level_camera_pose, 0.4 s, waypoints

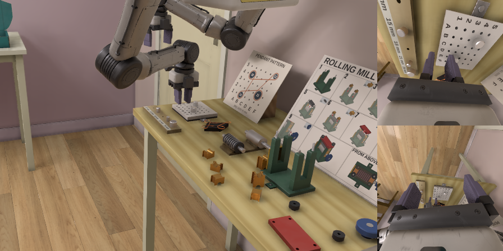R -104 323 1586, 0 100 0, 70 0 72, 94. L 6 477 1350, 0 100 0, 90 0 44, 26. Base. Camera 1342, 2 39 92, 100 -6 0
R474581646500600500570500572094 L502619587500600500590500544026 B500500500

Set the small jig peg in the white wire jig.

L480622585500600500590500544026
